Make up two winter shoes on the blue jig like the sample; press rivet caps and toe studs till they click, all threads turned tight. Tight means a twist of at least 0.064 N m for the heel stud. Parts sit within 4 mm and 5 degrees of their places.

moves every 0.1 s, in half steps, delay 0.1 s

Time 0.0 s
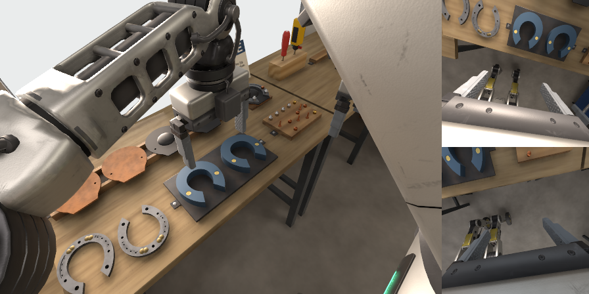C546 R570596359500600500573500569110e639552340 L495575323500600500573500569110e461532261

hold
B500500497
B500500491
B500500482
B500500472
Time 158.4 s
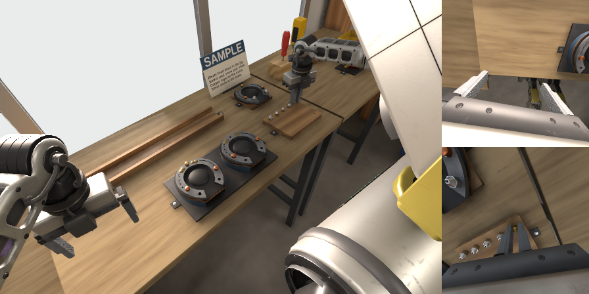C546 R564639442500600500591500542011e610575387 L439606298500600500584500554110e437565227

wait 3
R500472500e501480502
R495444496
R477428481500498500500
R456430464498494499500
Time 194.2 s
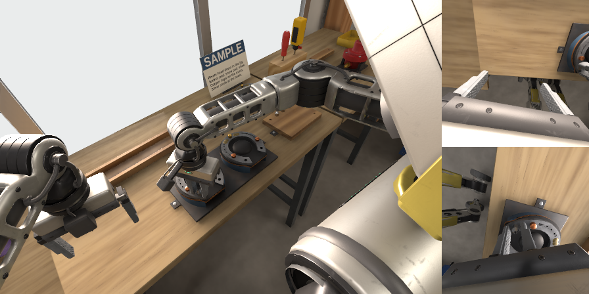C546 R479631336500600500406500535022e545571364 L439606298500600500584500554110e437564227

R501478502500496500500
R507460511500486500500
R526460533501456498500
R543470559500422500500
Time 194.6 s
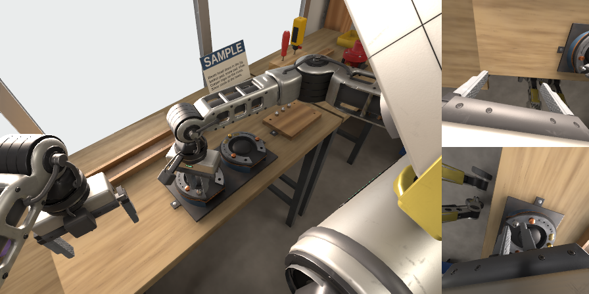C546 R480625338500600500404500526022e546568365 L439606298500600500584500554110e437564227

R553484574500402500500
R556494577500394500500
R558500578501390498500
R558502580501390498500
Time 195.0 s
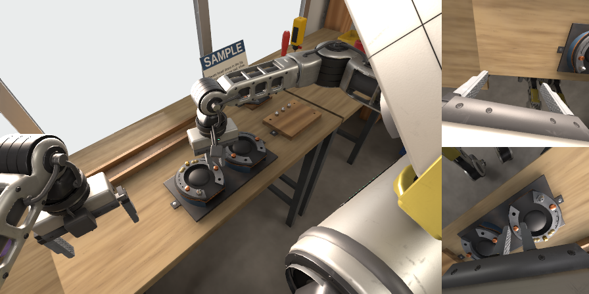C546 R492622354500600500411500454022e559566375 L439606298500600500584500554110e437564227

R558500580500390500500
R560500580500390500500
R560500580500390500500
R558500580501388498500
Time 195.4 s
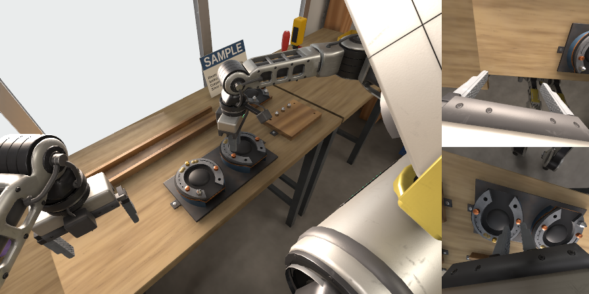C546 R505622371500600500473500404022e574566383 L439606298500600500584500554110e437564227

R558500580501388498500
R558500580500390500500
R556500577500392500500
R555502575500394500500
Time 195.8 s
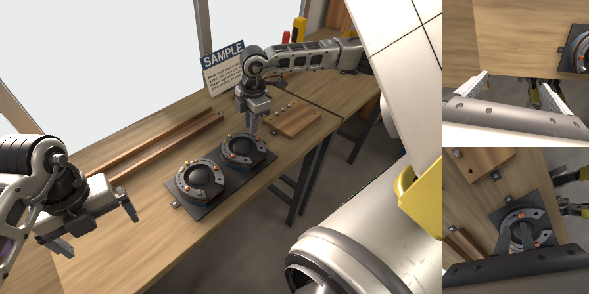C546 R518622389500600500553500415022e589567387 L439606298500600500584500554110e437564227

R555502575500394500500
R556500577500394500500
R556500577502394499500
R555500575502394499500
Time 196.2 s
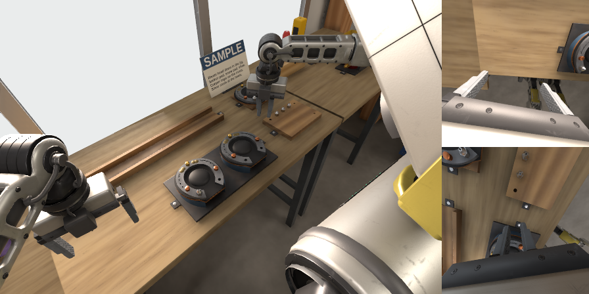C546 R530622406500600500598500479022e599567388 L439606298500600500584500554110e437564227

R554506572500396500500
R554514572500398500500
R543526559500420500500
R525534535501450498500
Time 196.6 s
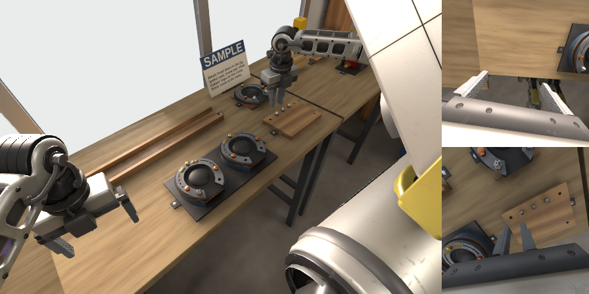C546 R542625421500600500586501551022e606568388 L439606298500600500584500554110e437564227

R510530515502476499500
R503514505502492501500
hold
R498500499500500500500
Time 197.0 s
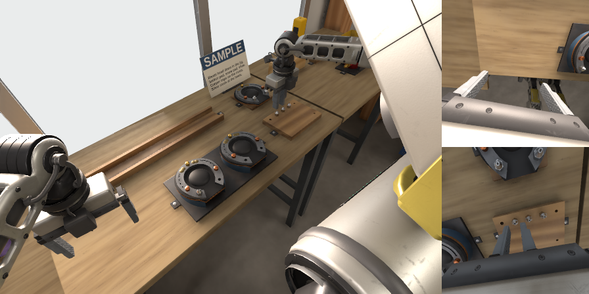C546 R545630425500600500576500565022e606571387 L439606298500600500584500554110e437564227

hold
hold
R500514500
R500536500
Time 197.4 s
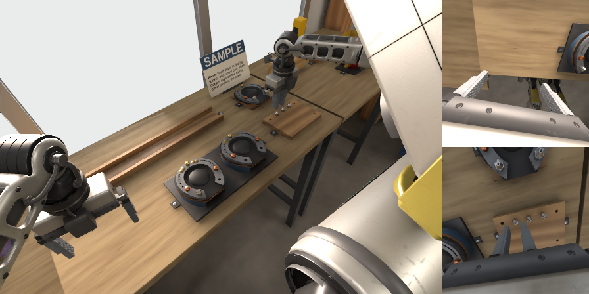C546 R544630425500600500576500565022e606571387 L439606298500600500584500554110e437564227

R500548500
R498540499500498500500
R500526500
R500510500
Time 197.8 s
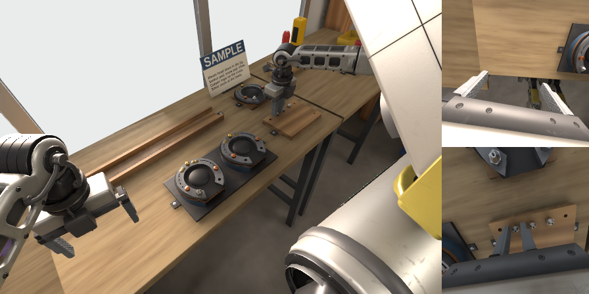C546 R544639425500600500576500565022e605574387 L439606298500600500584500554110e437564227

hold
hold
R500500500500500500478
hold
hold
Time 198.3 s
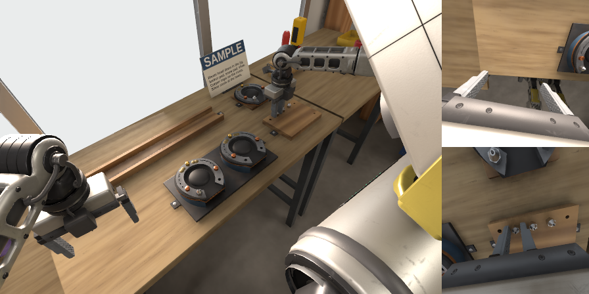C546 R544639425500600500576500565020e605575387 L439606298500600500584500554110e437564227

hold
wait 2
R501472498
R497444495
R483428478
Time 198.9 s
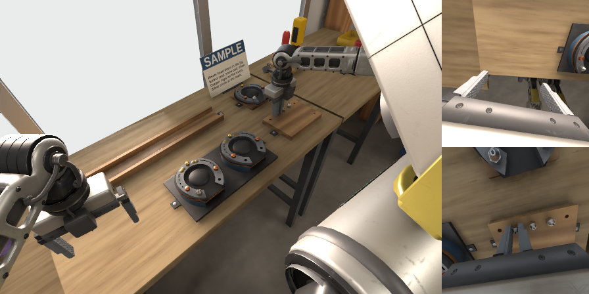C546 R544637424500600500576500565013e606574387 L439606298500600500584500554110e437564227

R469430455
R455450434
R447476419
R442494414e470492504
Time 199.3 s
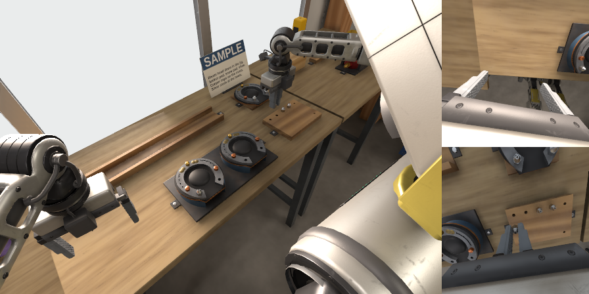C546 R538623416500600500576500565013e605569388 L439606298500600500584500554110e437564227

R438498413e461490499
R439500411
R441502411
R440500413
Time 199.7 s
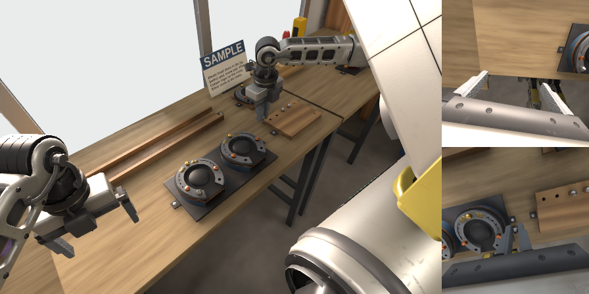C546 R525622396500600500576500565013e596567388 L439606298500600500584500554110e437565227

R441500411
R441500411
R441500411
R440500413
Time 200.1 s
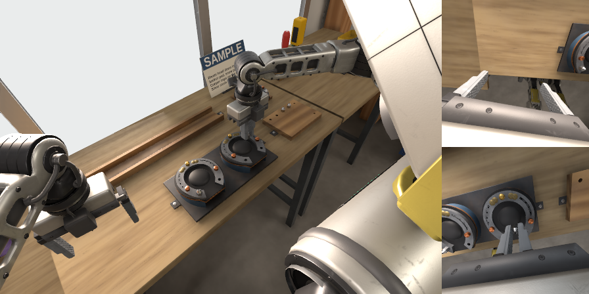C546 R512622377500600500576500565013e583567386 L439606298500600500584500554110e437565227

R442500414
R444500415
R447500419
R456500437
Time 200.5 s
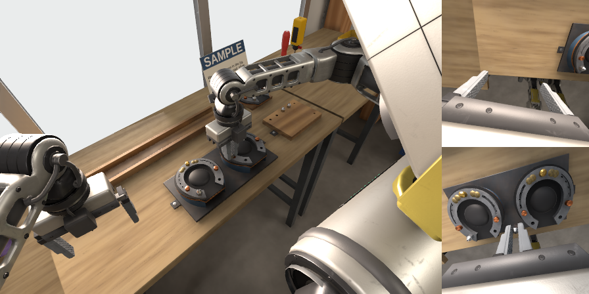C546 R499622358500600500576500565013e567568380 L439606298500600500584500554110e437565227

R469500457
R483500478
R496500493
R500500500500498500500
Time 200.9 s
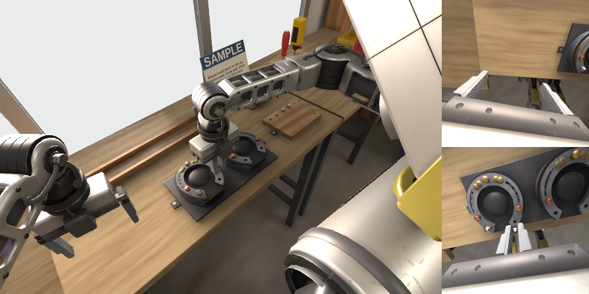C546 R492622348500600500576500565013e558568375 L439606298500600500584500554110e437565227

hold
hold
R502520501
R502538499
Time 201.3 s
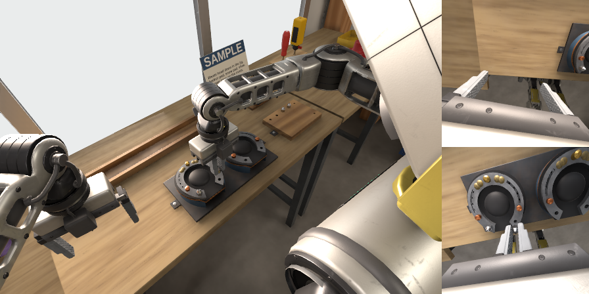C546 R492622348500600500575500566013e558568375 L439606298500600500584500554110e437565227

R502538499
R500526500
R500514500
hold
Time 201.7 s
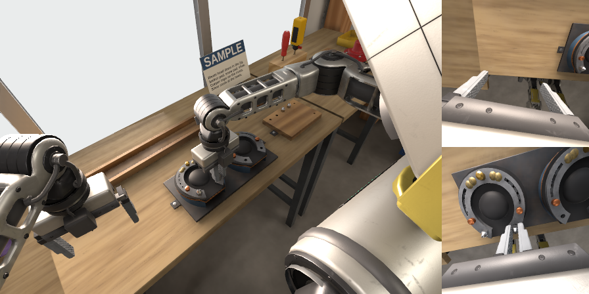C546 R492630347500600500575500566013e558571375 L439606298500600500584500554110e437565227

hold
R499502502500544500500
R499502502500588500500
R499502502500602500500
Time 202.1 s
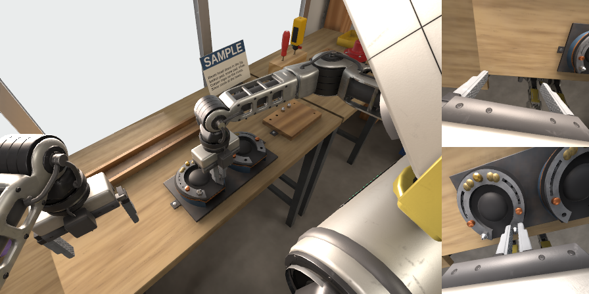C546 R492630347500600500583500556013e558572375 L439606298500600500584500554110e437565227

R499504502500604500500
R499504502500604500500
R499502502500604500500
R499502502500606500500
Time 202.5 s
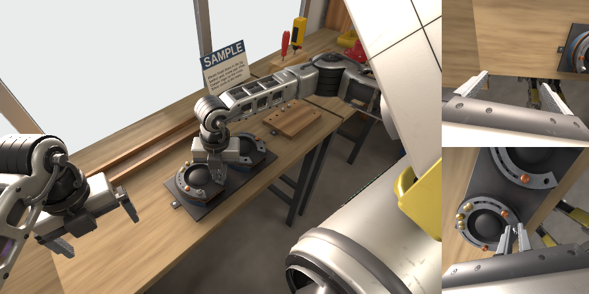C546 R492630347500600500598500483013e558572375 L439606298500600500584500554110e437565227

R498504501500606500500
R498504499500604500500
R500502500500604500500
R500502500500604500500
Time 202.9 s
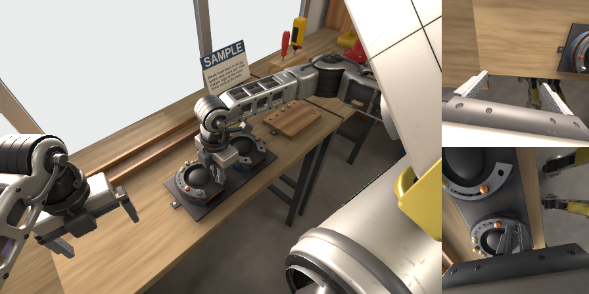C546 R492630347500600500557500418013e558573375 L439606298500600500584500554110e437565227

R500504500500604500500
R499504502500604500500
R499502502500604500500
R499502502501604498500
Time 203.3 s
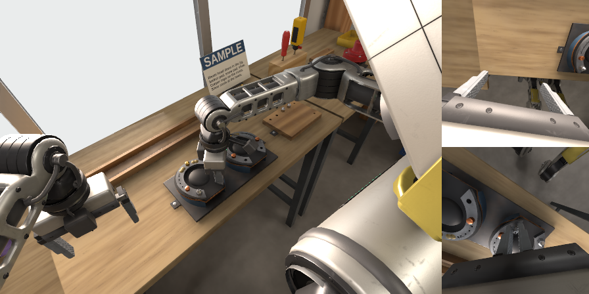C546 R492630347500600500483500401013e559574375 L439606298500600500584500554110e437565227

R499502502500604500500
R500502500500604500500
R500502500500604500500
R500502500500602500500
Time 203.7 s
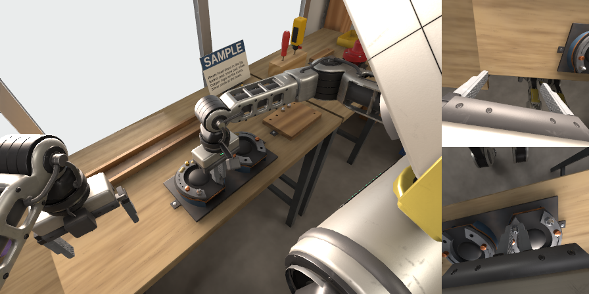C546 R492630347500600500418500442013e559575375 L439606298500600500584500554110e437565227

R500502500500602500500
R500502500500604500500
R500502500500604500500
R500502500498602499500
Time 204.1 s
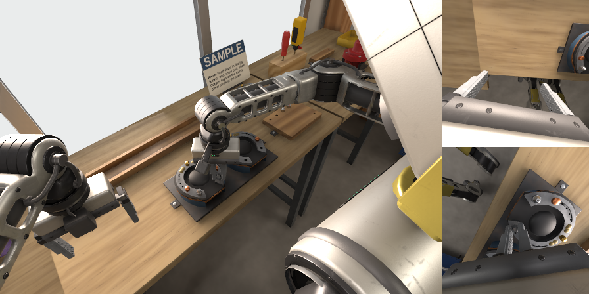C546 R492630347500600500401500516013e559576375 L439606298500600500584500554110e437565227

R500502500498596499500
R500502500500560500500
hold
hold
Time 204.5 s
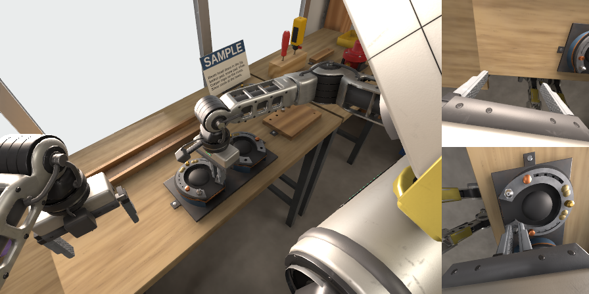C546 R492630347500600500431500572013e559577375 L439606298500600500584500554110e437565227

R500502500500500500500
hold
R500502500500500500510
R500502500500500500509
R500498500500492500500
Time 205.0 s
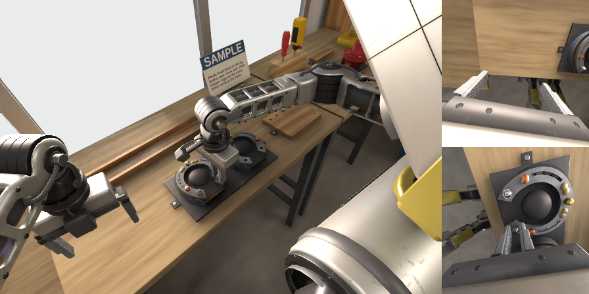C546 R492630347500600500432500573023e559578375 L439606298500600500584500554110e437565227

R500498500500454500500
R500498500500414500500
R500500500500398500500
R500500500500394500500
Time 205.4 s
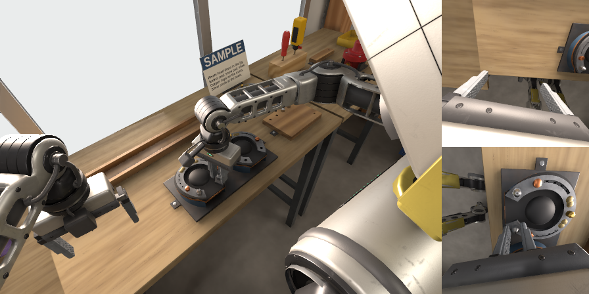C546 R492630347500600500412500547022e559577375 L439606298500600500584500554110e437565227

R500500500500394500500
R500500500500394500500
R500500500500392500500
R500500500500392500500
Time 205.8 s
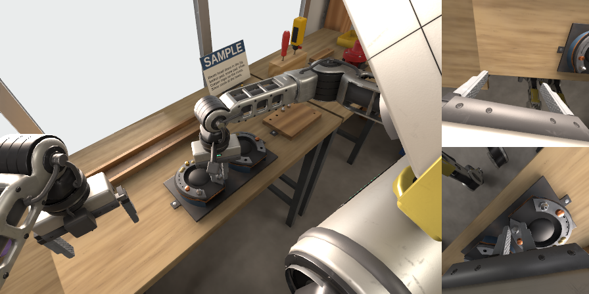C546 R492630347500600500405500469022e558575375 L439606298500600500584500554110e437565227

R500500500500394500500
R500500500500394500500
R500500500500394500500
R500500500500394500500
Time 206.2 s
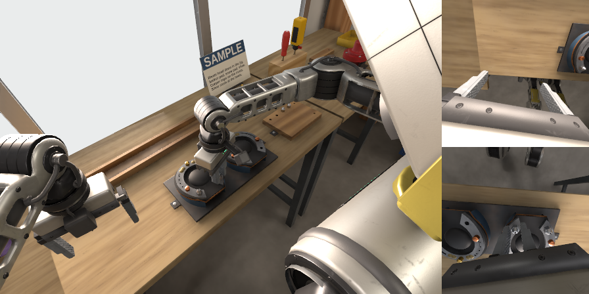C546 R492630347500600500457500410022e558574375 L439606298500600500584500554110e437565227

R500500500500394500500
R500500500500394500500
R500500500500392500500
R500498500499392502500
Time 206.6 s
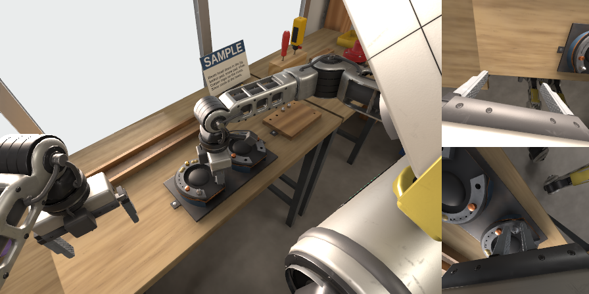C546 R492630347500600500535500406022e558573375 L439606298500600500584500554110e437565227

R500498500498394499500
R500500500500394500500
R500502500500394500500
R499500502500394500500
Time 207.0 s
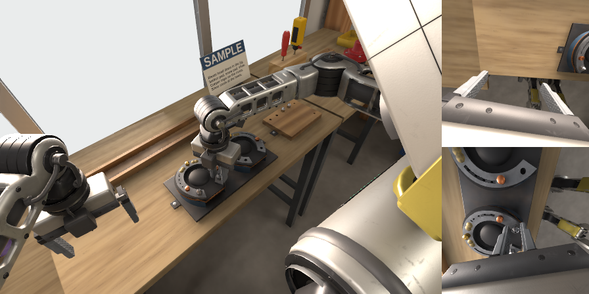C546 R492630347500600500592500460022e558572375 L439606298500600500584500554110e437565227

R500500500500394500500
R500500500500394500500
R500500500500394500500
R500500500500394500500
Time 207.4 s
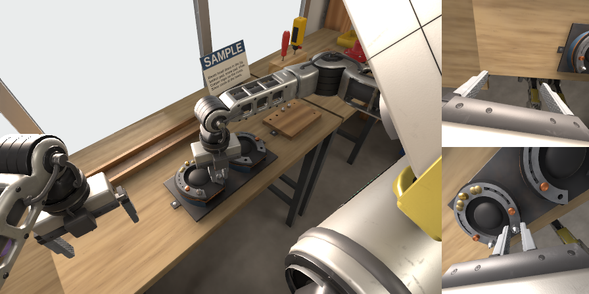C546 R492630347500600500592500538022e558572375 L439606298500600500584500554110e437565227

R500500500500392500500
R500500500500400500500
R500500500500438500500
hold
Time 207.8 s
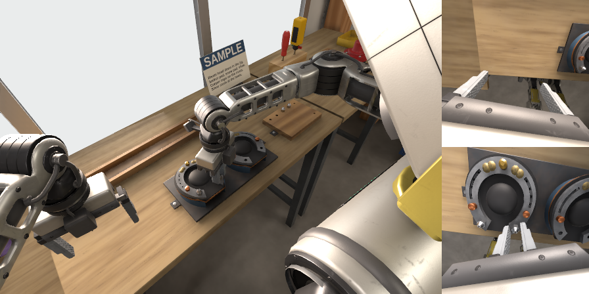C546 R492630347500600500538500593022e558571375 L439606298500600500584500554110e437565227

hold
R500500500500500500500
R500500500500500500478
hold
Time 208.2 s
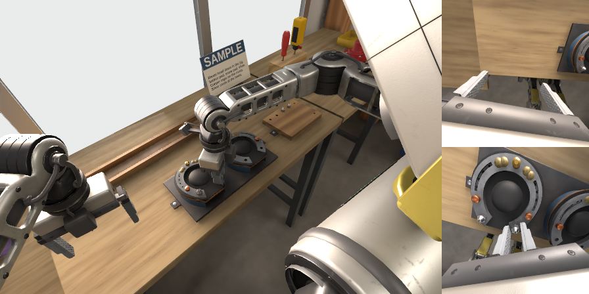C546 R492630347500600500529500596021e558571375 L439606298500600500584500554110e437565227

hold
hold
R500500500500524500500
R500500500500566500500
R500500500500596500500
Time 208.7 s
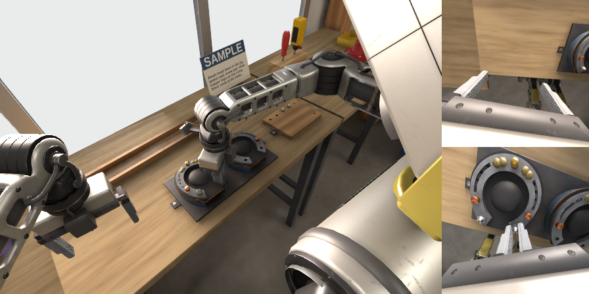C546 R492630347500600500536500593013e558571375 L439606298500600500584500554110e437565227

R500500500500606500500
R500500500500606500500
R500500500500606500500
R500500500500608500500
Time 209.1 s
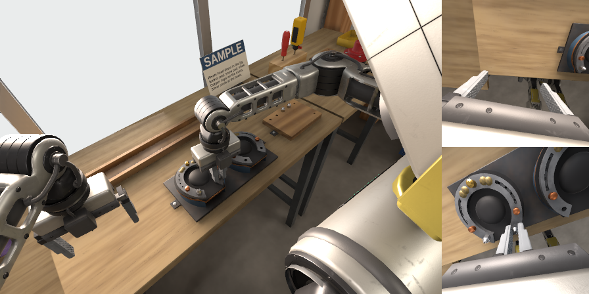C546 R492630347500600500590500543013e558572375 L439606298500600500584500554110e437565227

R500500500500608500500
R500500500500606500500
R500500500500606500500
R500500500500606500500
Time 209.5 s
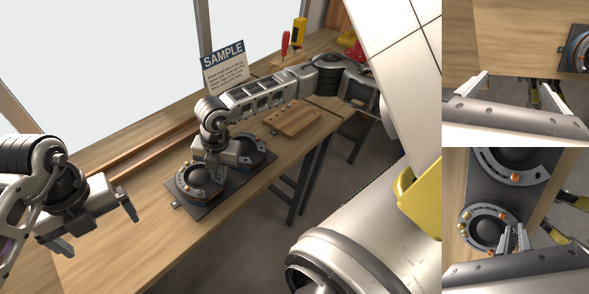C546 R492630347500600500594500465013e558572375 L439606298500600500584500554110e437565227

R500500500500606500500
R500500500500608500500
R500500500500608500500
R500500500500606500500
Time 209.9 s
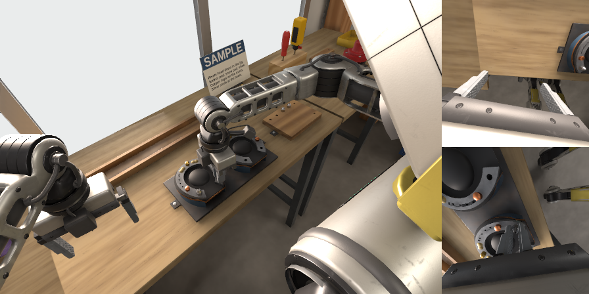C546 R492630347500600500539500408013e558573375 L439606298500600500584500554110e437565227

R500500500500606500500
R500500500500606500500
R500500500500606500500
R500500500500608500500
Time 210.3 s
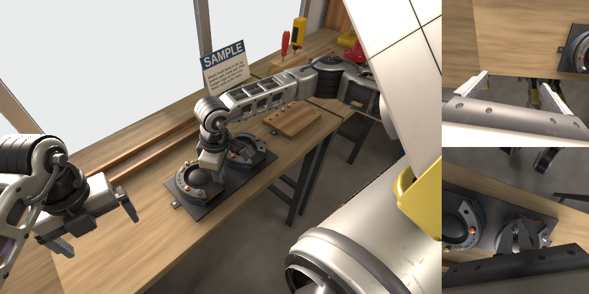C546 R492630347500600500461500408013e558574375 L439606298500600500584500554110e437565227

R500500500500608500500
R500500500500606500500
R500500500500606500500
R500500500500606500500
